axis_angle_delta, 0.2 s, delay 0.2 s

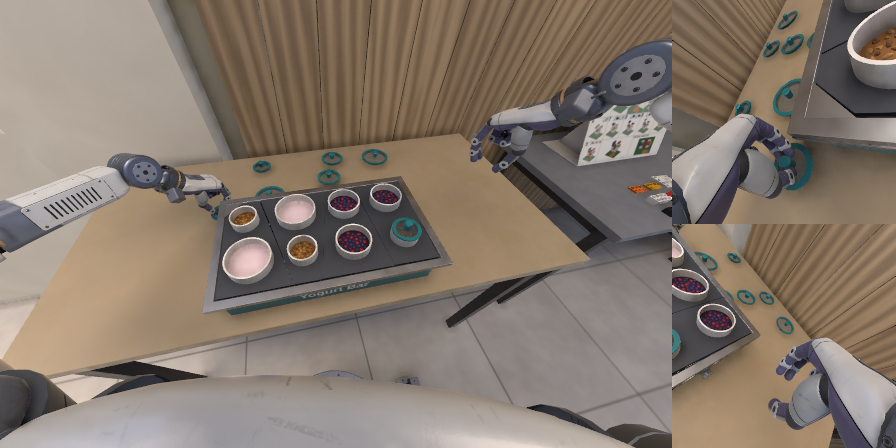R 560 -300 236, 0 1 -100, 82 58 0, 33, tips 15 23 124, 23 71 125, 6 71 125, -10 40 66, -21 39 59. L 557 378 40, 0 1 -100, -82 57 0, 11, tips 15 -34 123, 24 -59 125, 6 -60 125, -10 -40 64, -21 -39 57. Base. Camera 126 5 533, 62 4 -78, 6 -100 0

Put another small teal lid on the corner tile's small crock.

right position: 0.0 0.0 0.0; thumb: 0.0 0.0 0.0; index: 0.0 0.0 0.0; middle: 0.0 0.0 0.0; little: 0.0 0.0 0.0
left position: -0.1 -0.1 9.1; gripper: 0.0; thumb: 0.1 -1.3 -0.4; index: -0.1 0.8 -0.2; middle: 0.0 0.7 -0.2; ring: 0.0 0.0 -0.4; little: 0.1 -0.1 -0.3
base: 0.0 0.0 0.0
